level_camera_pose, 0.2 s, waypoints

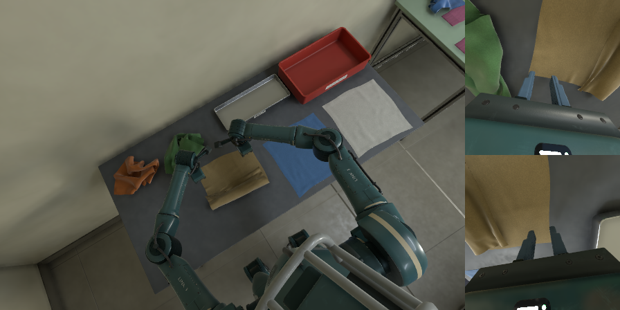R -58 1095 369, 0 100 -1, -52 1 86, 29. L -239 1099 269, 0 100 0, 51 0 -86, 31. Base. Camera 1133, -8 95 30, 100 9 0
R485774342500600499448501586029 L440775317500600500551500414031 B500500500

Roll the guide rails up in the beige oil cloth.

R486774342500600499449501586029
